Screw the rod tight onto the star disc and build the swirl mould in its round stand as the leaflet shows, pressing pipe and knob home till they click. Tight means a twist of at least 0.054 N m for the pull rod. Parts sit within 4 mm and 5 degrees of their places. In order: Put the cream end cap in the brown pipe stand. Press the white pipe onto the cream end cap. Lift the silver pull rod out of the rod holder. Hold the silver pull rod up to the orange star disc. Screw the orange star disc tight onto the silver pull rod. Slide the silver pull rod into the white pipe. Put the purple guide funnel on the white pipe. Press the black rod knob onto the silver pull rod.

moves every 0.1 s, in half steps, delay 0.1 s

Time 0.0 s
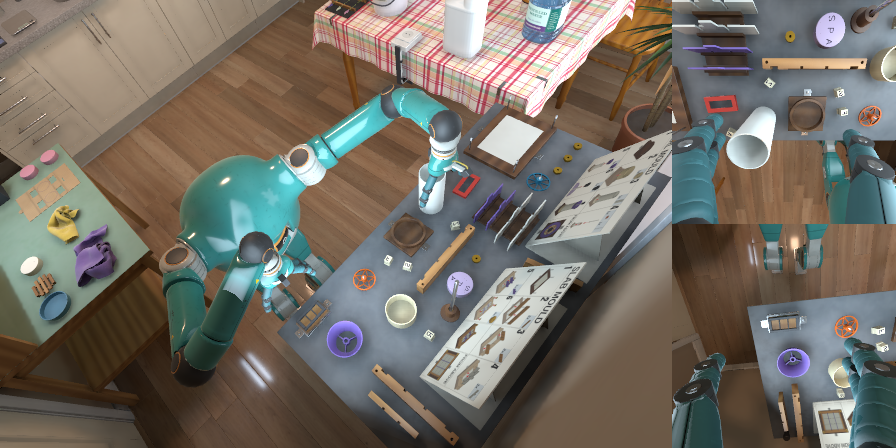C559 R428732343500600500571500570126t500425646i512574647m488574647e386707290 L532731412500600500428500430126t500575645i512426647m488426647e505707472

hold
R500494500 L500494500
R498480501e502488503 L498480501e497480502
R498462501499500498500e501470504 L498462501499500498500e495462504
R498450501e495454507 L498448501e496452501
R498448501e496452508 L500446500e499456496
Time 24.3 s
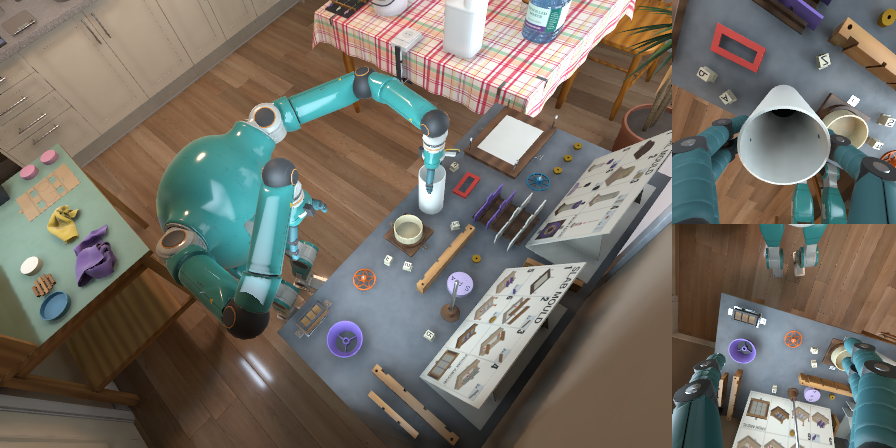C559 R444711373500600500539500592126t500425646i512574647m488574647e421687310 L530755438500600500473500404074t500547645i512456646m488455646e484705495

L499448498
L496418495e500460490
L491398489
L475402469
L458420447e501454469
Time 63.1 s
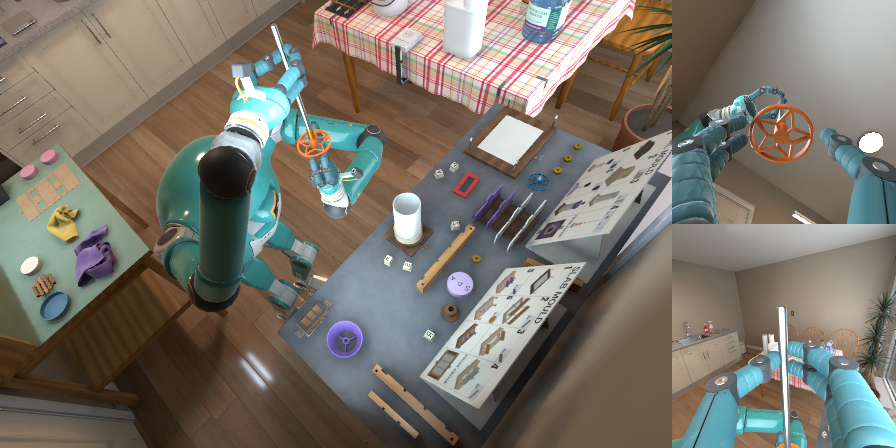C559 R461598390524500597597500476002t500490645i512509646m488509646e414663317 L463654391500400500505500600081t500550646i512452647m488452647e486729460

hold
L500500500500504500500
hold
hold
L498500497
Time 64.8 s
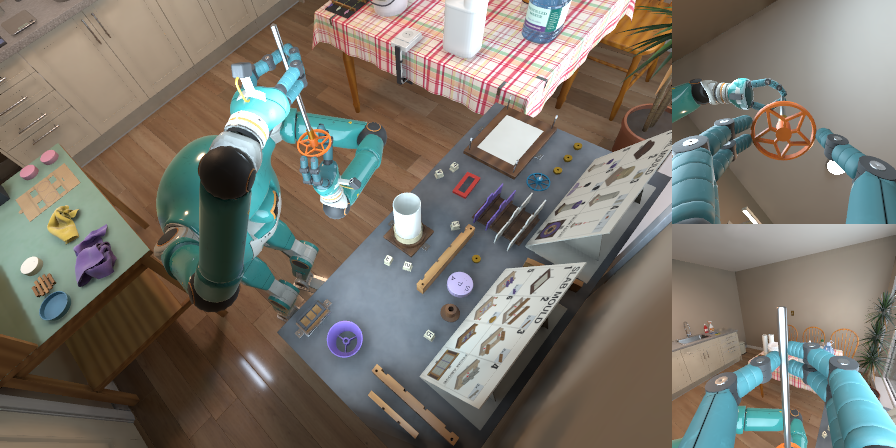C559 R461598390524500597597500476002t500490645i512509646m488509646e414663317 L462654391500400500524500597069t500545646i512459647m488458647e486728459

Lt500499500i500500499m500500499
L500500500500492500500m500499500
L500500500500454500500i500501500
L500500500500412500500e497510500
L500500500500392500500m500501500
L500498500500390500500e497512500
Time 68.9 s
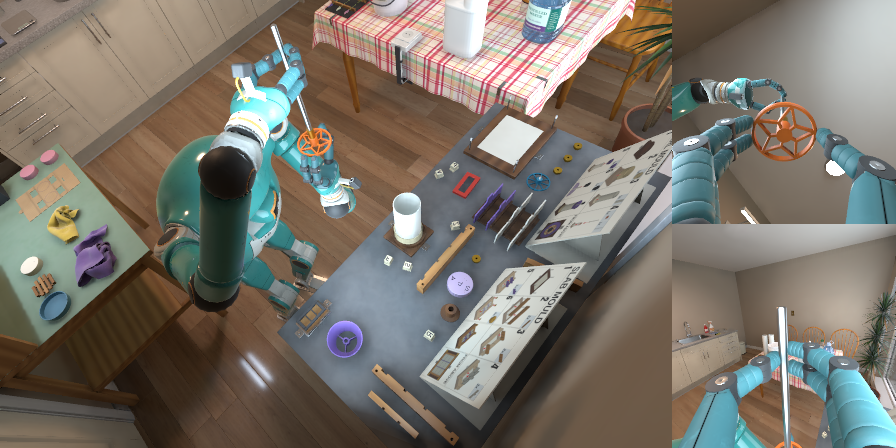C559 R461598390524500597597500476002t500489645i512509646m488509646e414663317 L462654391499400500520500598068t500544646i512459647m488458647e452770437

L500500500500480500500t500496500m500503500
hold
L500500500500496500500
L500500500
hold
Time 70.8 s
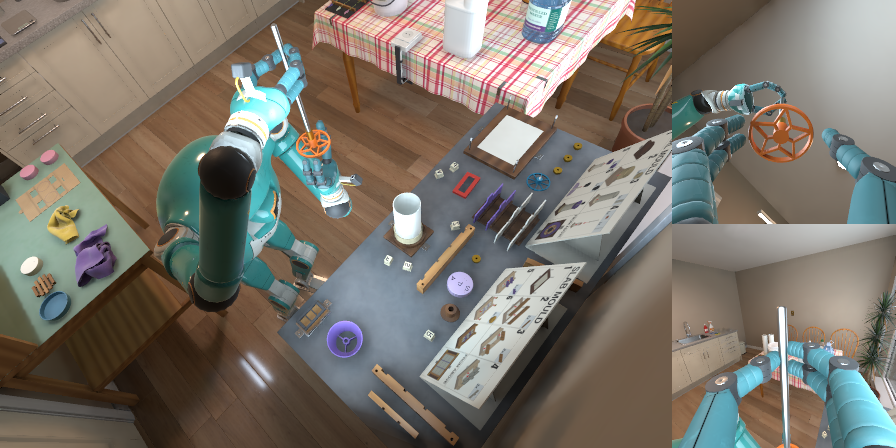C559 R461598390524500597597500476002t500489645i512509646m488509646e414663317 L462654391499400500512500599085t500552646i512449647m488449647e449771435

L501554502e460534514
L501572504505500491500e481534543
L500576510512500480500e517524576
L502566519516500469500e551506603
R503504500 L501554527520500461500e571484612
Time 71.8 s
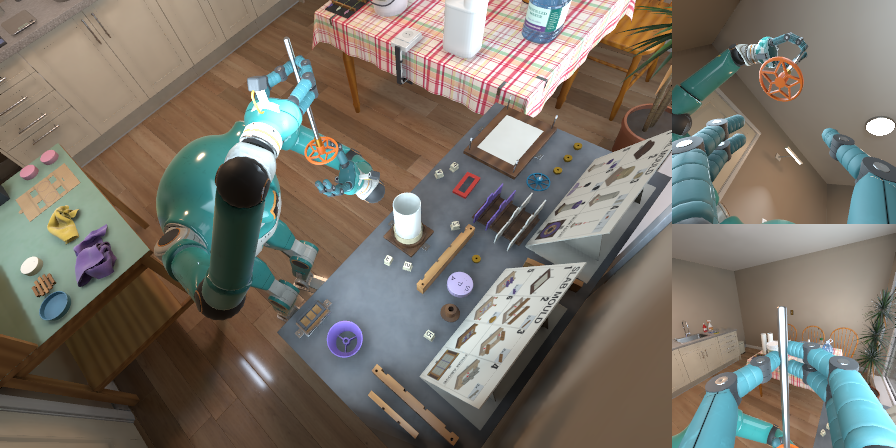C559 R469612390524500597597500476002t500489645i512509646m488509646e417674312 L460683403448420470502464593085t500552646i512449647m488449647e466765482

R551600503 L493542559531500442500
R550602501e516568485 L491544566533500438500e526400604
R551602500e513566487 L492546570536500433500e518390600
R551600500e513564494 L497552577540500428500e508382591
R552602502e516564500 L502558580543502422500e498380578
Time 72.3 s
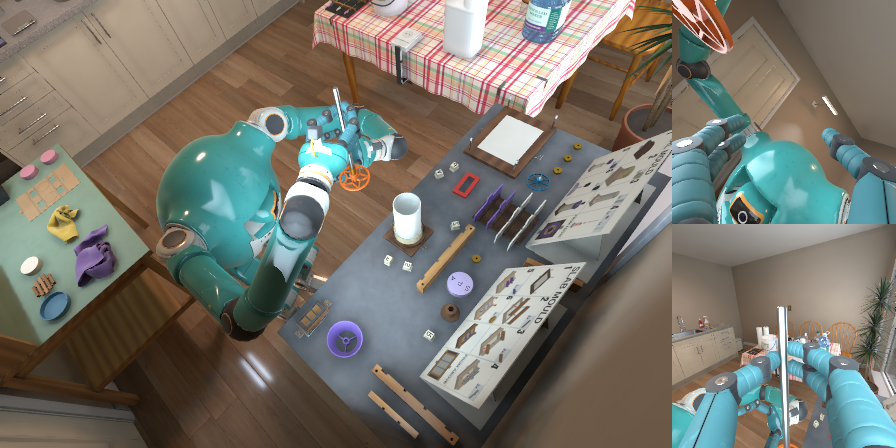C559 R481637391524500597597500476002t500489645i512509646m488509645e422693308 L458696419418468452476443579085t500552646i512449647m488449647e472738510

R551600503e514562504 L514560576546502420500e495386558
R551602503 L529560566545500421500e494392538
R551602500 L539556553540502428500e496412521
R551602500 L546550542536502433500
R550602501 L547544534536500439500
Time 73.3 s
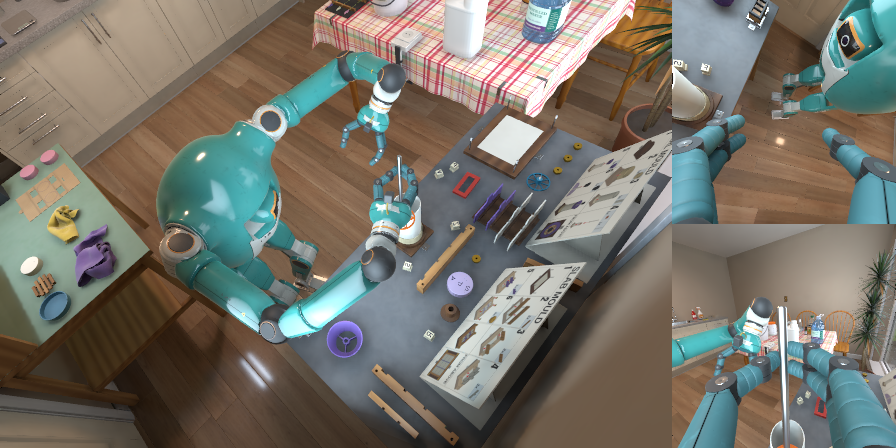C559 R505685392524500597597500476002t500489645i512509646m488509645e427721315 L479726446461589478413473542085t500552646i512449647m488449647e470703519

L541540523529500446500e496478501
L543538522526500452500e496484501
L541538523518500468500
L537534521509500485500
R501500502 L523522513503500495500
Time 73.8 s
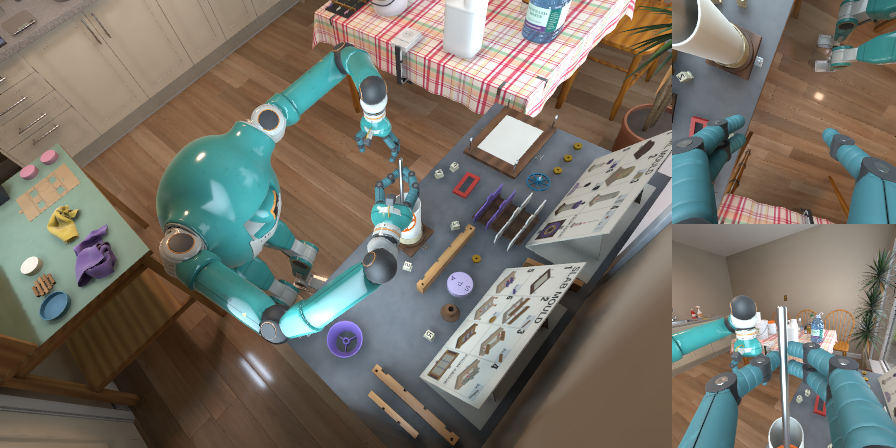C559 R505686391524500597597500476002t500489645i512509646m488509645e427721315 L491737453499600500408499539085t500552646i512449647m488449647e469700521

hold
L500500500
hold
hold
hold
R501500520499500496500
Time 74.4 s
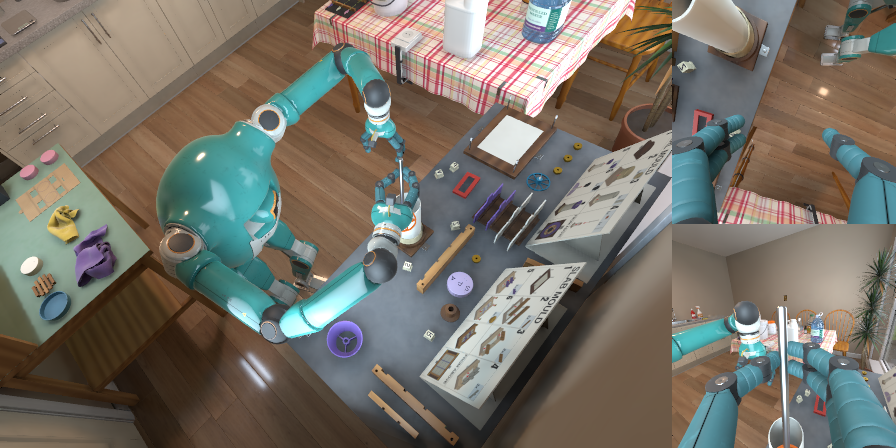C559 R505686392524500597597500476002t500489645i512509646m488509645e427721315 L493738454500600500408500539085t500552646i512449647m488449647e468701521

R505502542498500494500
R507506561e516498523
R509510567e516498526
R506512556e514502524
R502510542e511504520
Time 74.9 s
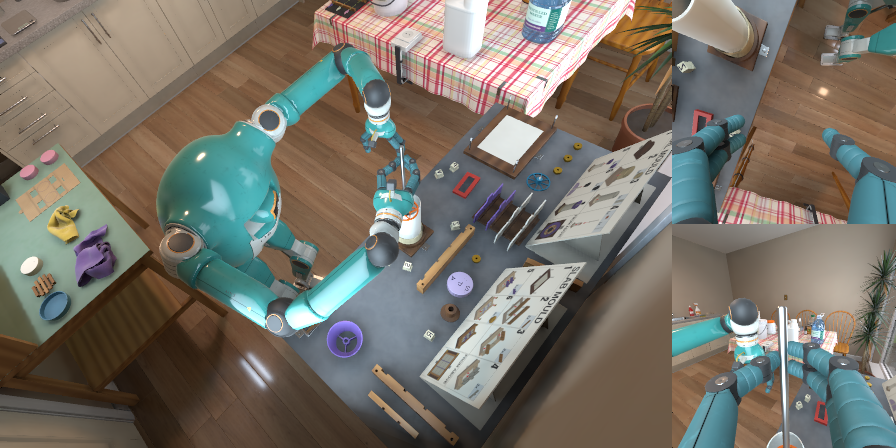C559 R507688406524500597597498476002t500489645i512509646m488508645e431721321 L493738454500600500408500539085t500552646i512449647m488449647e468701521

R501510524e506506511
R500508510e504504505
R501510502e500506500
R500510500e497506500
R500514500e497508500
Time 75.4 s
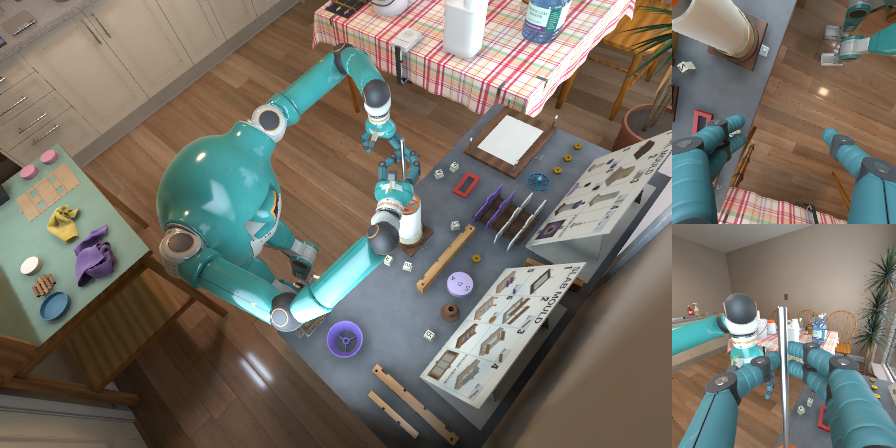C559 R507690409524500597597498476002t500489645i512509646m488509645e432722322 L493738454500600500408500539085t500552646i512449647m488449647e468701521

R500512500e497508500
R500510500e500506500
Re500502500
hold
hold
R500518500
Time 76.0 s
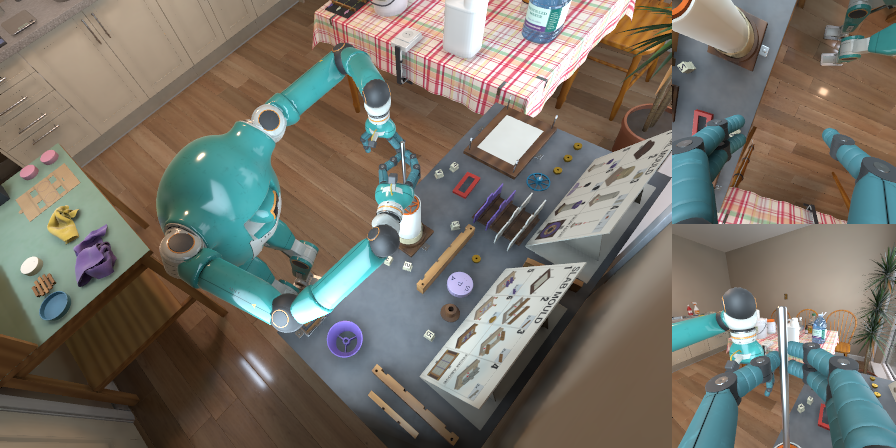C559 R507692409524500597597498476002t500489645i512509646m488509645e431724322 L493738454500600500408500539085t500552646i512449647m488449647e468701521

R500540500
R500566500
R500582500
R500592500e484552502
R500590500e484550505
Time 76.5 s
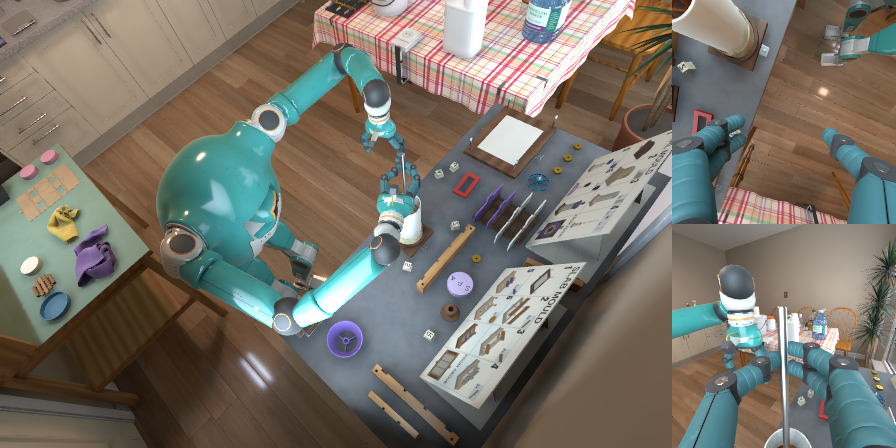C559 R507708409524500597597498476002t500489645i512509646m488509645e428735323 L493738454500600500408500539085t500552646i512449647m488449647e468701521

R498592501e485550510
R498590501500498500500e484548512
R500578500m500476486e486540511
R500564500
R500544500
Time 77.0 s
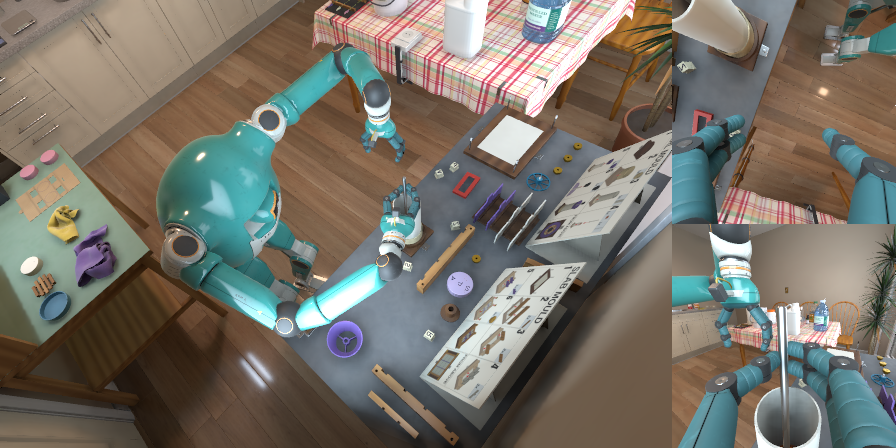C559 R507730409523500597597498477002t500489645i512509646m488509645e424747326 L493739454500600500408500539085t500552646i512449647m488449647e468701521

R500530500499502498500
R498520501499508498500
R498512501498516501500
R497510500498526501500
R497510500498536501500
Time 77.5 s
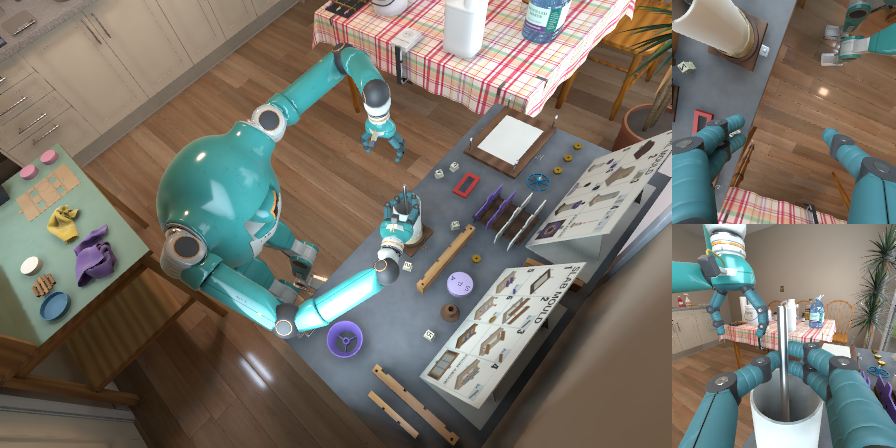C559 R507736409532500595595497468002t500490645i512509646m488509645e420751323 L493738454500600500408500539085t500552646i512449647m488449647e468701521

R497510502498542501500e471490447
R497508505498542501500e487444436
R496506511500532500500e512392437
R497494505503522498500t500519487m500484492e528358452
R496496498502520499500e533354477
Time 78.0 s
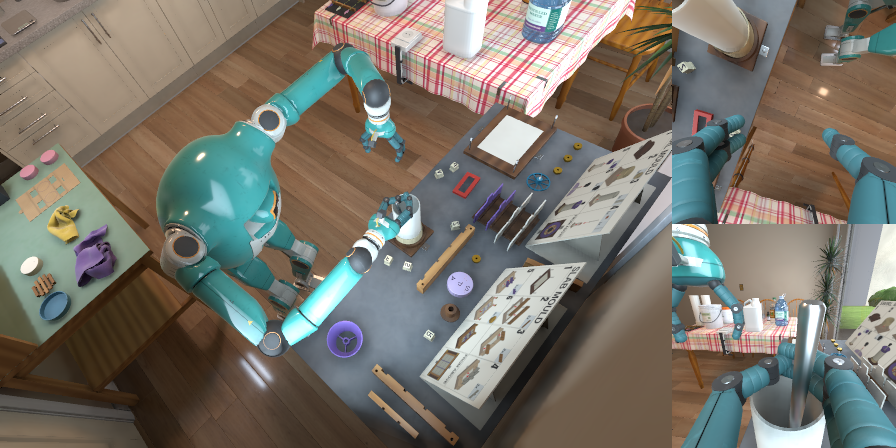C559 R507737411562500579579498438000t500500640i512502643m488501642e420732309 L493739454500600500408500539085t500552646i512449647m488449647e468701521

R498494494502518499500t500489506i500503504m500504505e529374498
R504494492498516501500m500503504
R502494496498512501500t500499501i500500501m500500501
Rt500516491i500488493m500488493
Rt500529481i500478487m500479487
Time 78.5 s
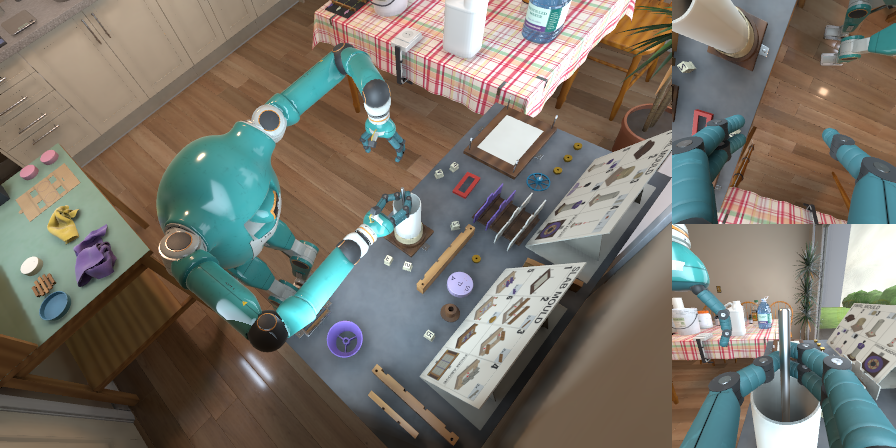C559 R507736409571500571570498429000t500494644i512504646m488503646e424712309 L493738454500600500408500539085t500552646i512449647m488449647e468701521

Rm500479487
Rm500481489
Rt500520486
Rt500513492i500490494m500490494
Rt500495500i500506500m500506500
Rt500480504i500519503m500518503
Rt500479505i500519503m500519503
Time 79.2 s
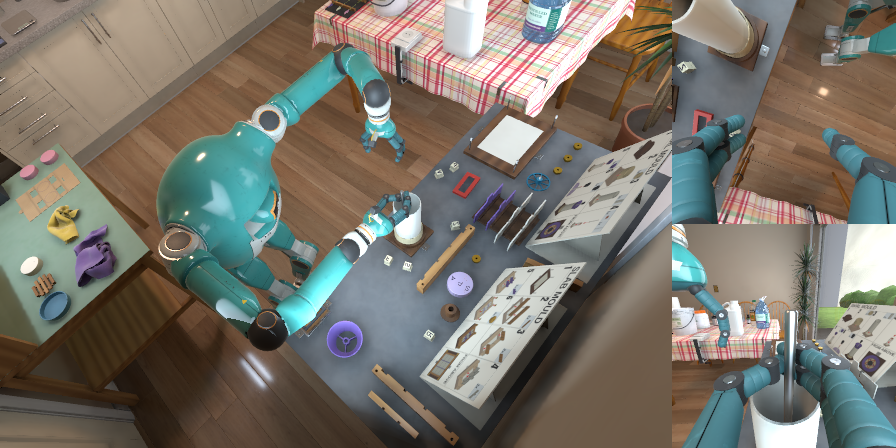C559 R507736409571500570570497429000t500498641i512503644m488503644e424712309 L493738454500600500408500539085t500552646i512449647m488449647e468701521

hold
Rt500492502
Ri500503500m500503500
hold
hold
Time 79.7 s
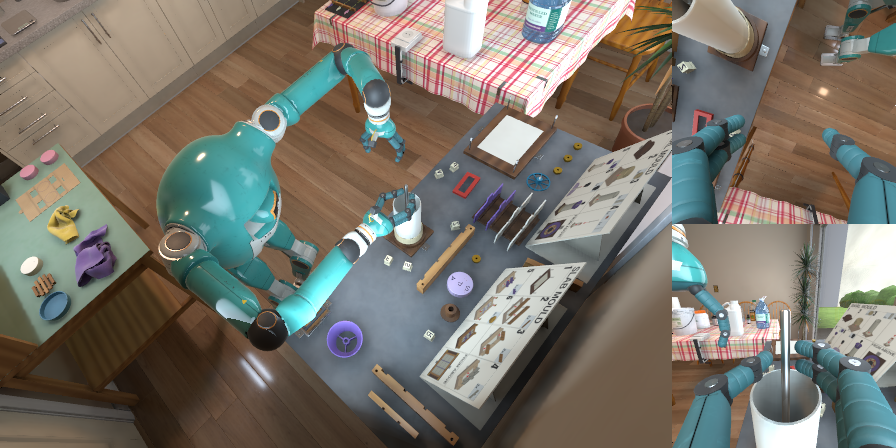C559 R507736409571500570570497429025t500479646i512520647m488520647e424712309 L493738454500600500408500539085t500552646i512449647m488449647e468701521

hold
R482500484t500493500i500507500m500507500
R462500461498500501500t500484500i500516500m500515500
R445502437487498510500t500477500i500523500m500523500
R435502419475496520500t500474500i500527500m500527500
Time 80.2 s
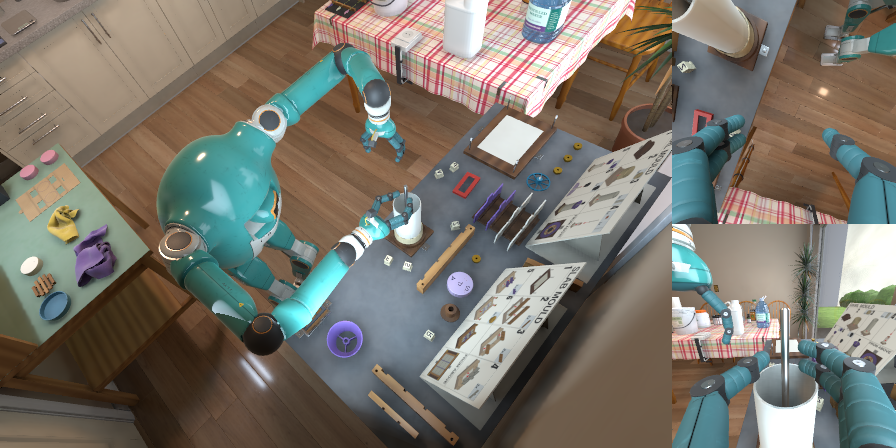C559 R501736404571502570570497429043t500469646i512529647m488529647e418708302 L493738454500600500408500539085t500552646i512449647m488449647e468701521

R435504409467494526500t500473500i500528500m500528500
R441508406465494530500t500472499i500528500m500524500
R447512407464494531500t500480500i500522500m500521500
R452512408465494530500i500513499m500514499
R455512411465494530500t500493499
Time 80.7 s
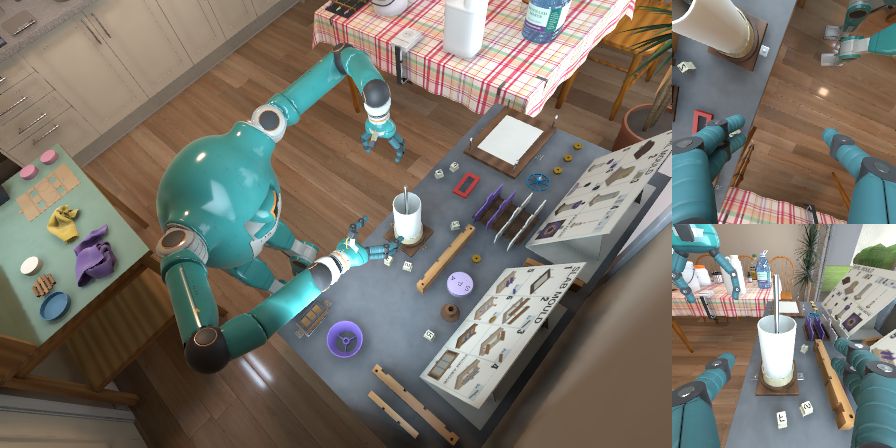C559 R485739379562540567575494434121t500431646i512569647m488567647e397682293 L493738454500600500408500539085t500552646i512449647m488449647e468701521

R456514410465496530500e446440499
R456514410464496529500t500498499e452454500
R456516410464494529500m500501500e460464501
R456514410464494529500e466476499
R455516408464496531500e473486498
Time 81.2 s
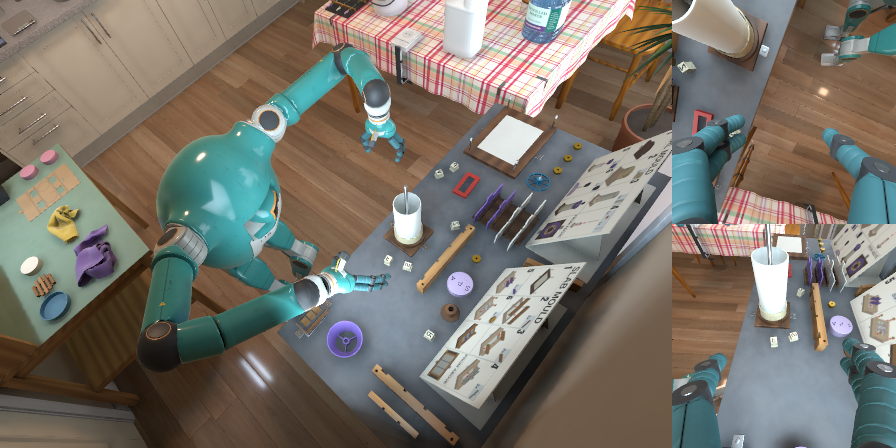C559 R473744355545573552580493440126t500427645i512572647m488572646e385671292 L493738454500600500408500539085t500552646i512449647m488449647e468701521

R453518405462496533500e478496495
R453524402459494532500
R457538407459494532500
R461558419458494534500e528504506
R473582440458494534500e558510515
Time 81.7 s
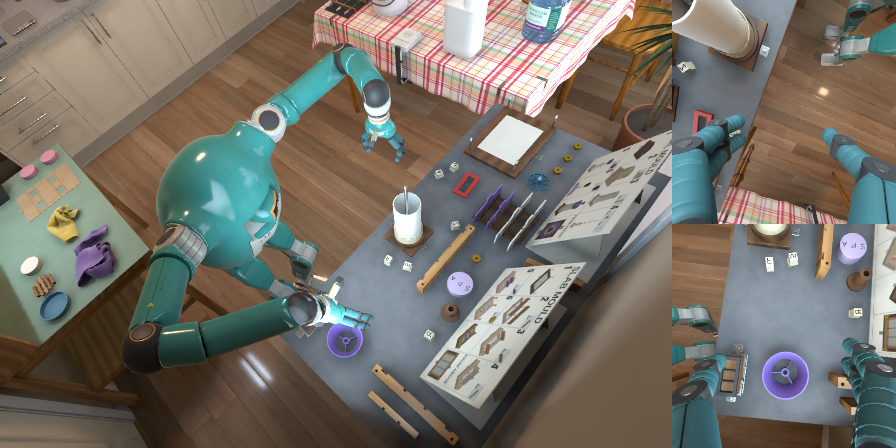C559 R460752329519595523584496446126t500427645i512572647m488572646e384671291 L493738454500600500408500539085t500552646i512449647m488449647e468701521

R486598463461496531500e580516523
R494588482473498521500e568532515
R501564494488498507500e541530506
R499534498
R500510500
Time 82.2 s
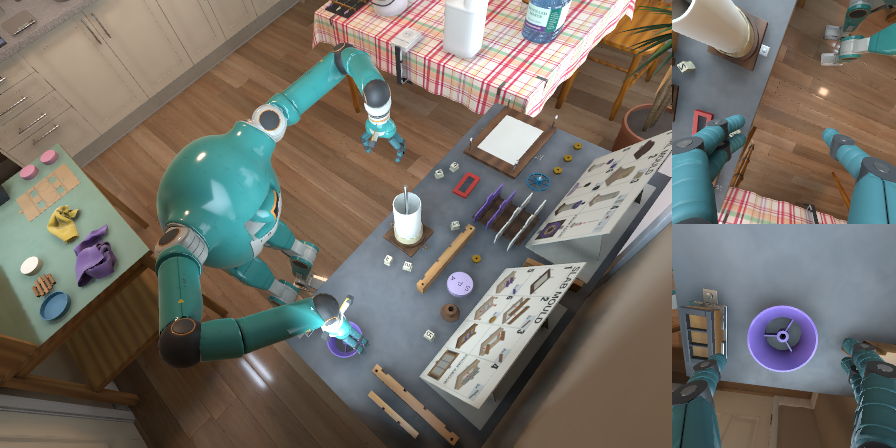C559 R457774322500600500586500449126t500427645i512572647m488572646e397677294 L493738454500600500408500539085t500552646i512449647m488449647e468701521

R500500500500500500500
hold
R501502502t500505500i500496500m500495500
R500514503t500506500i500495500
R499528506498500501500i500495500m500495500
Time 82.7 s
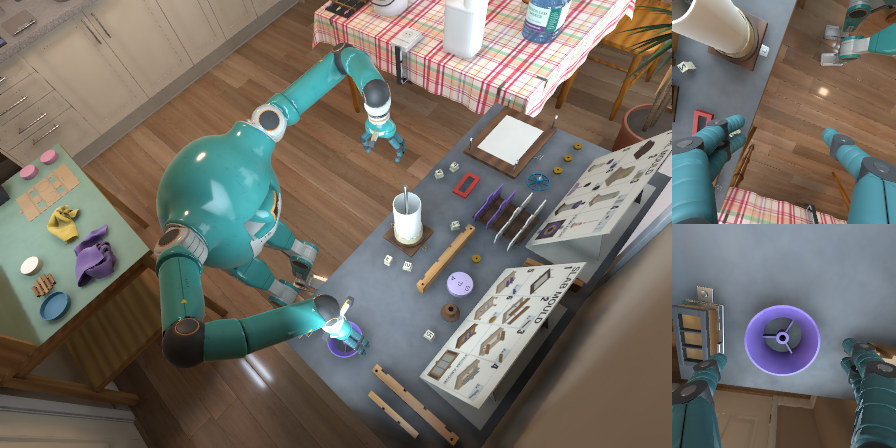C559 R457774322500600500586500449123t500429645i512569647m488570647e398678295 L493738454500600500408500539085t500552646i512449647m488449647e468701521

R498538504t500504500i500495500m500495500
R501538502t500503500i500495500m500495500
R500532500t500503500i500496500m500495500
R500522500t500503500i500496500m500496500
R500512500t500503500i500496500m500495500
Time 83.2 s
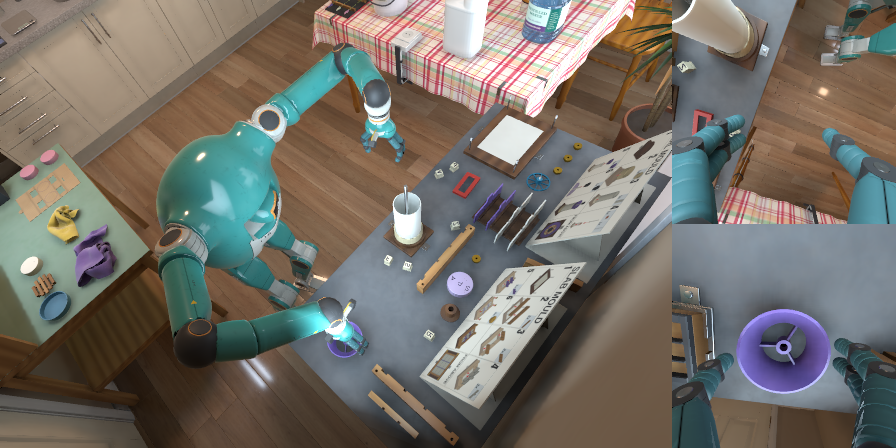C559 R456784322500600500586500449108t500436645i512561647m488561647e402682295 L493738454500600500408500539085t500552646i512449647m488449647e468701521

Rt500503500i500496500m500495500
Rt500503500i500496500m500495500
Rt500503500i500496500m500495500
Rt500503500i500496500m500495500
Rt500499500i500495500m500501500
Rm500501500
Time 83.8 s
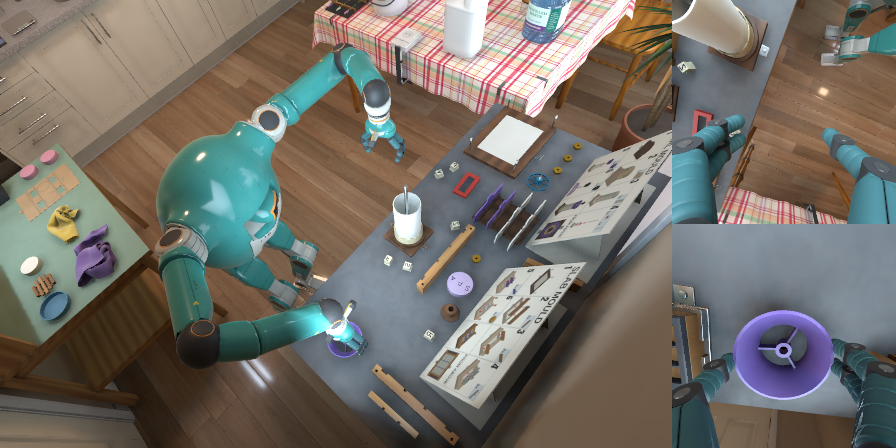C559 R456784322500600500586500449100t500439645i512555647m488556647e402682295 L493738454500600500408500539085t500552646i512449647m488449647e468701521

Rt500503500i500499500m500498500
Rt500506501m500496500
hold
Rt500506500i500497500m500496500
Rt500505500
R500496500
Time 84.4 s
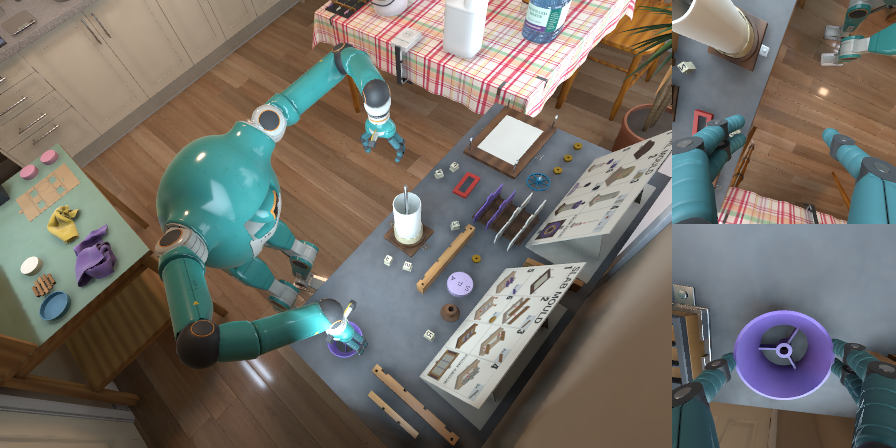C559 R456784322500600500586500449097t500441645i512555646m488555646e402682295 L493738454500600500408500539085t500552646i512449647m488449647e468701521

R500474500
R501444502e481468502
R501410502e468454502
R500390500e463454501
R498400501501500502500e467464500
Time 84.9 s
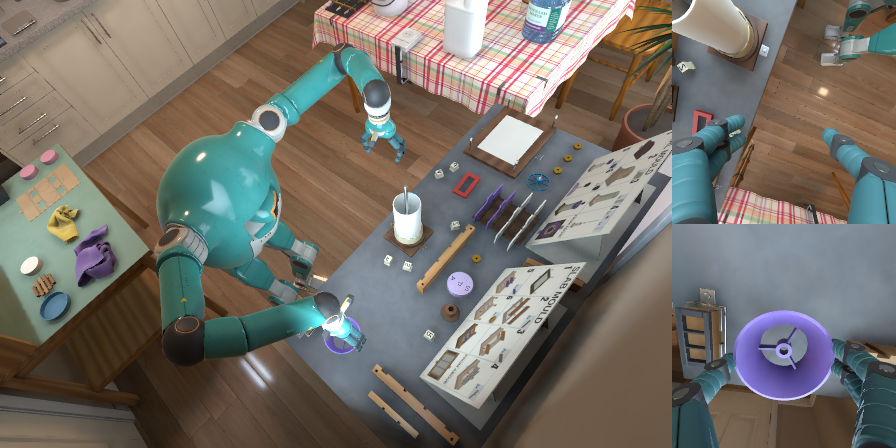C559 R457763322500600499586499449097t500440645i512555646m488555646e395674295 L493738454500600500408500539085t500552646i512449647m488449647e468701521

R498428501e478476502
R500464500
R502490499
hold
R501500502
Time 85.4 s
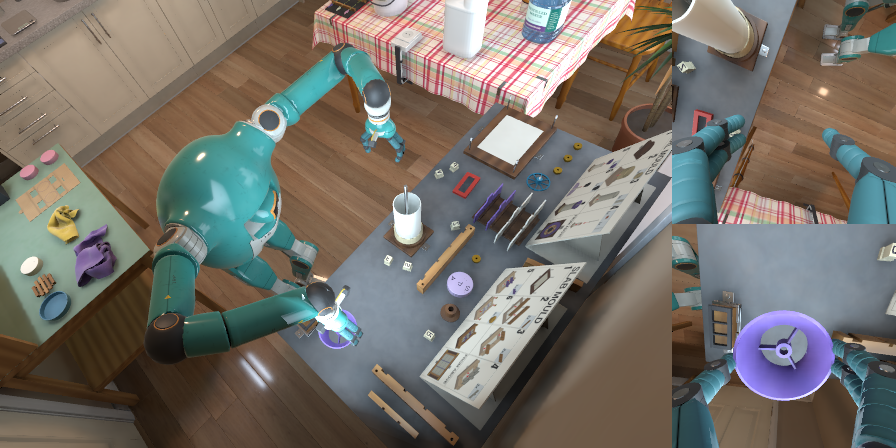C559 R457757322500600500586500449097t500440645i512555646m488555646e392671295 L493738454500600500408500539085t500552646i512449647m488449647e468701521

hold
R500500500 B507501504
B520504510
B534507517
B546509522
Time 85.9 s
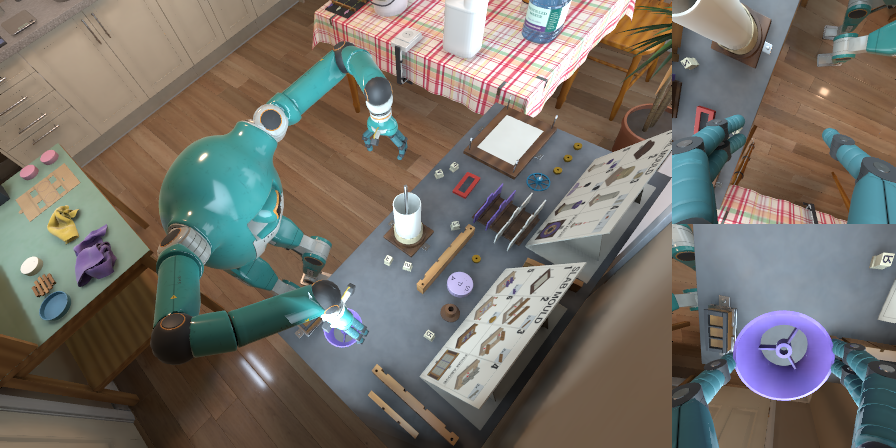C559 R470756324500600500588500453097t500440645i512555646m488555646e403671294 L502738457500600500407500536085t500552646i512449647m488449647e473701522

B554511526
B558512529
B559512530
B557512528
B551511525
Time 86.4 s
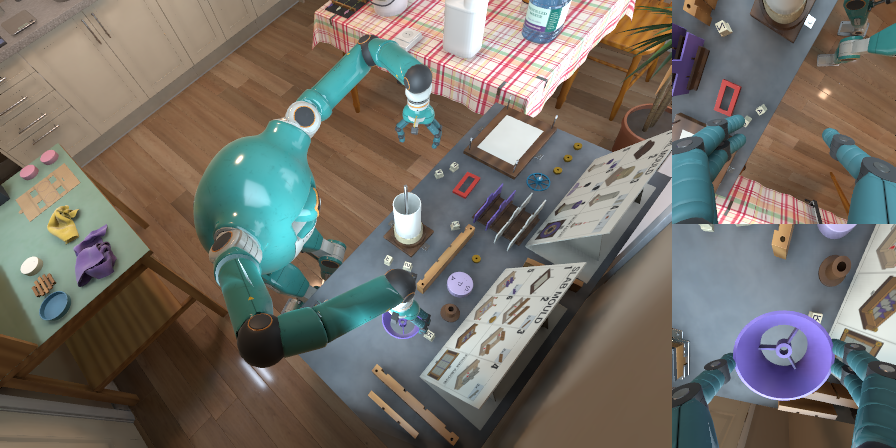C559 R508757329499600500592501461097t500440645i512555646m488555646e447671294 L527739464500600500404500527085t500552646i512449647m488449647e493701527

B541509520
B529506515
B515503508
hold
hold
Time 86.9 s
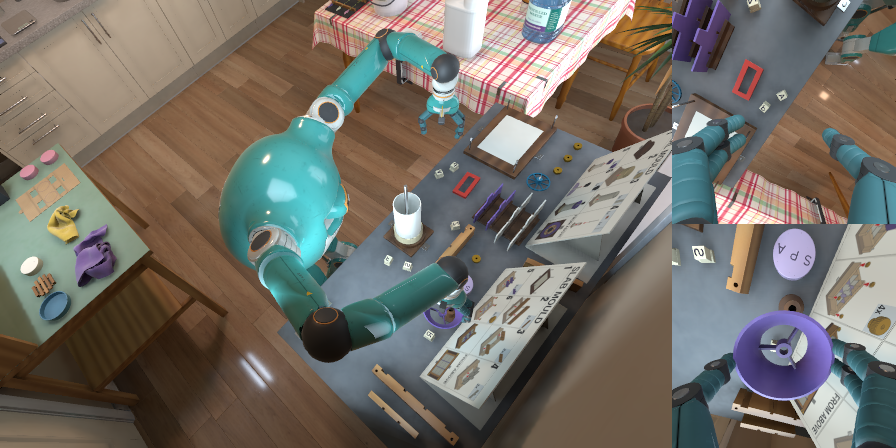C559 R525757333499600500594501466097t500440645i512555646m488555646e467671295 L538739469500600500402500522085t500552646i512449647m488449647e502701531

hold
hold
hold
hold
hold
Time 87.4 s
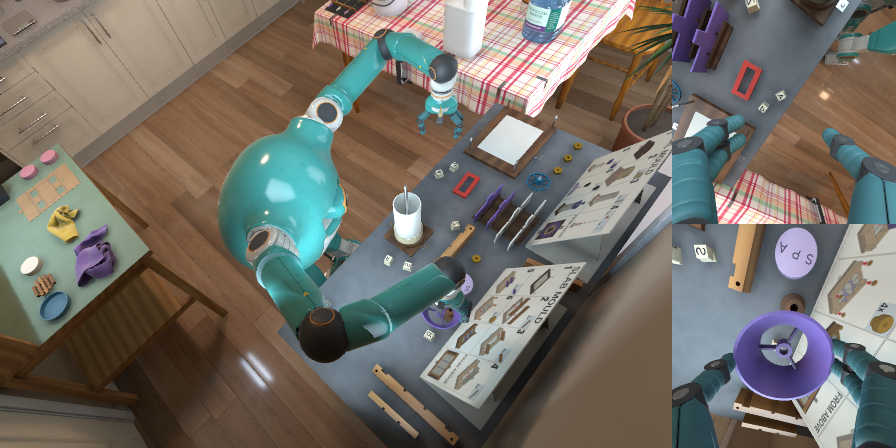C559 R525757333499600500594500466097t500440645i512555646m488555646e467671295 L538738469500600500402500522085t500552646i512449647m488449647e501701531

R500476500500492500500
R500448500500482500500
R500416500500472500500
R498394501500462500500e476472501
R498384504500458500500e478468507
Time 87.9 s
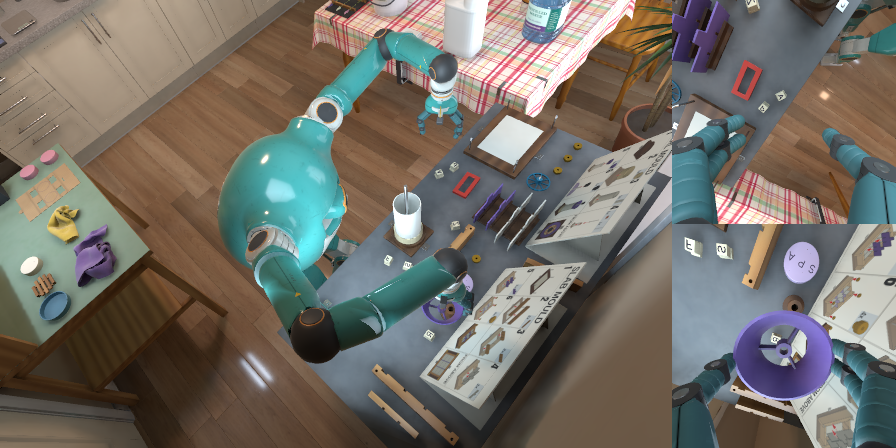C559 R525740333500600500599500485097t500440645i512555646m488555646e462667294 L538738469500600500402500522085t500552646i512449647m488449647e501701531

R499386511500460500500e484468512
R495396532501460502500e496470521
R491406556501458502500
R487432580498458501500e524482530
R484454599500460500500
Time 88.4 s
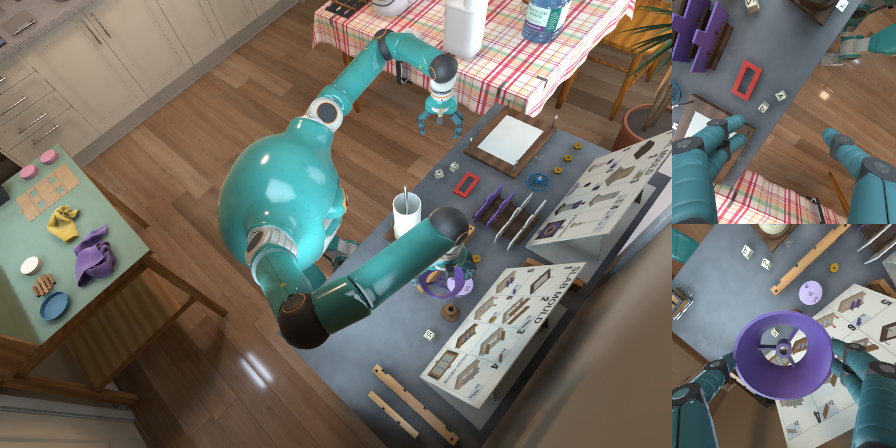C559 R522713347500600500596500528097t500440645i512555646m488555646e462659300 L538738469500600500402500522085t500552646i512449647m488449647e501701531

R482474609500460500500
R481482612500460500500
R481484615500460500500e534476559
R481486615500460500500e541486562
R481484615502460499500e547498562
